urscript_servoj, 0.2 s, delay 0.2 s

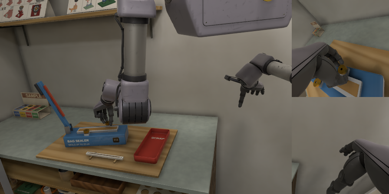R joints -36 7 131 143 60 -107, 304 -285 172, 33 -8 -94, 55 -79 26, 96, tips 15 -12 123, 26 105 124, 5 106 125, -16 106 122, -40 102 103. L joints -6 8 93 -15 -57 38, 439 370 103, -2 1 -100, -86 -51 1, 33, tips 15 -23 124, 23 -70 125, 5 -71 125, -11 -41 66, -27 -38 60. Torso joints 722. Base. Camera -562 318 570, 93 -14 -34, -18 -98 -9
servoj([-0.6351, 0.1196, 2.2943, 2.4990, 1.0498, -1.8741]) # right
rq_move(0) # right
set_thumb([0.015, -0.012, 0.123]) # right
set_index([0.026, 0.105, 0.124]) # right
set_middle([0.005, 0.106, 0.125]) # right
set_ring([-0.016, 0.106, 0.122]) # right
set_little([-0.040, 0.102, 0.103]) # right
servoj([-0.0994, 0.1321, 1.6164, -0.2574, -0.9930, 0.6646]) # left
rq_move(167) # left
set_thumb([0.015, -0.023, 0.124]) # left
set_index([0.023, -0.070, 0.125]) # left
set_middle([0.005, -0.071, 0.125]) # left
set_ring([-0.011, -0.041, 0.066]) # left
set_little([-0.027, -0.038, 0.060]) # left
set_torso([0.722])
set_base([0.000, 0.000, 0.0000])

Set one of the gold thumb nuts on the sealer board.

servoj([-0.6345, 0.1193, 2.2941, 2.4971, 1.0495, -1.8735]) # right
servoj([-0.1049, 0.4053, 1.6635, 0.6319, -0.9467, -0.3893]) # left
rq_move(168) # left
set_index([0.023, -0.071, 0.125]) # left
